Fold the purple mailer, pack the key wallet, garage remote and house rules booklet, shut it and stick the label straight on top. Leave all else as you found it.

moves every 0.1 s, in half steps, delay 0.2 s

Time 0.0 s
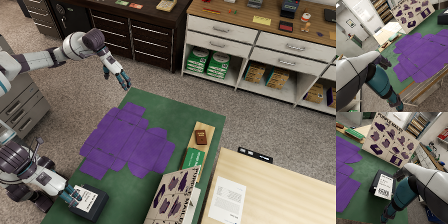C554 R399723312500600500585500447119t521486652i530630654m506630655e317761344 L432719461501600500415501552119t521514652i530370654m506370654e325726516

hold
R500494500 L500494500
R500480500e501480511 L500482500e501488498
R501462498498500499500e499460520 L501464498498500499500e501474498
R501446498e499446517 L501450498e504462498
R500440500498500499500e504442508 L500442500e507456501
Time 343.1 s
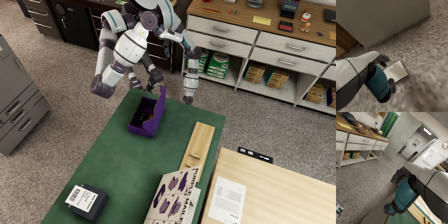C554 R516698498517598490598482494080t521508653i530608654m506608655e411727458 L552958555500600500505500600083t524455633i533347642m506357650e564813648

Lm500496500
Lm500495500
hold
Lm500495499
Lt498500501m500495499
Lt498501502i500502501m500497499
Lt499510511i499508505m500504502
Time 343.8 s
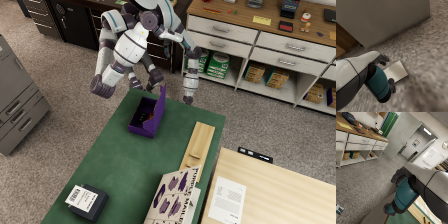C554 R516698498517598490598482494080t521508653i530608654m506608655e411727458 L552958555500600500505500600088t524455633i533347642m506348649e564813648

Lt501530519i498516508m500514504
Lt499552516i498517508m500520505
Lt499546508i498515507m500519504
Lt499529500m500512502
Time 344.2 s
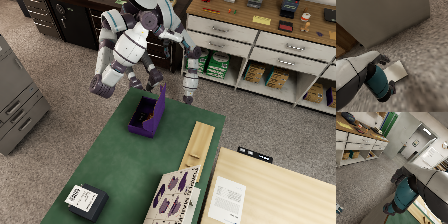C554 R516698498517598490598482494080t521508653i530608654m506608655e411727458 L552958555500600500505500600093t522466644i532355647m506350651e564813648

Lt500512498
hold
hold
L501500496500486500500t500497501i500504501m500505500
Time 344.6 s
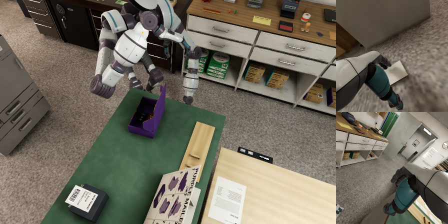C554 R516698498517598490598482494080t521508653i530608654m506608655e411727458 L552958555500600500505500600119t521512652i530370653m506369654e564813648

L502500491500472500500
L498502490500464500500e465520520
L501500490498464499500
L499500492498464499500
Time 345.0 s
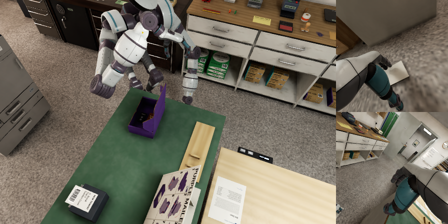C554 R516698498517598490598482494080t521508653i530608654m506608655e411727458 L552958554500600500495500600119t521512652i530373654m506373654e562814649

L499500492501464498500
L501500490501464498500
L501500490500462497500
L498502490498464499500
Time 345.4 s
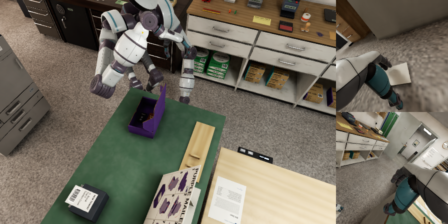C554 R516698498517598490598482494080t521508653i530608654m506608655e411727458 L552959552499600500470500595117t521510653i530374654m506374654e554819653

L499502492500464497500e455522501
L502500491500464497500
L499500489500464497500
L499500492501464498500
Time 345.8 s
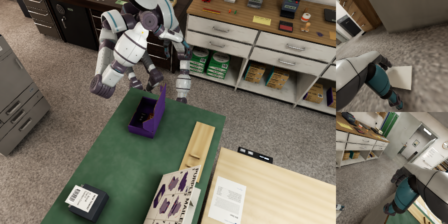C554 R516698498517598490598482494080t521508653i530608654m506608655e411727458 L552959550499600500446500584117t521510653i530374654m506374654e545823654

L499500492500464500500
L501500490500464500500
L498502490501464498500e457516477
L498502490500464497500e458516472
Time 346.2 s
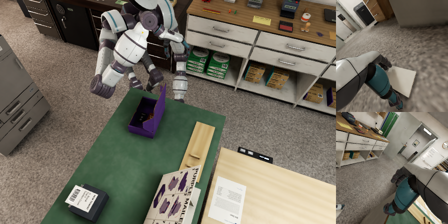C554 R516698498517598490598482494080t521508653i530608654m506608655e411727458 L553959548499600500426500567117t521510653i530374654m506374654e536827652

L501500490500464497500
L499502492501464498500
L499500489501464498500
L501500490501464498500
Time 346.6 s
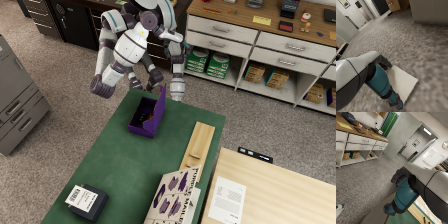C554 R516698498517598490598482494080t521508653i530608654m506608655e411727458 L553959547499600499411500546117t521510653i530374654m506374654e528830648

L501500490501464498500
L501500490501464498500
L501502490501466498500e474506457
L501500493501478498500
